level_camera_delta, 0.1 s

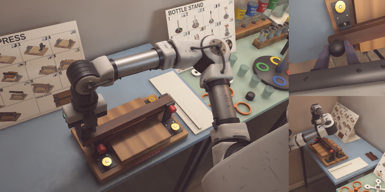R -89 710 479, 0 100 0, 86 0 51, 34. Base. Camera 1666, 9 74 66, 99 -12 0

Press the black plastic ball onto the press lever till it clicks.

R500494500500500500490 B500500500
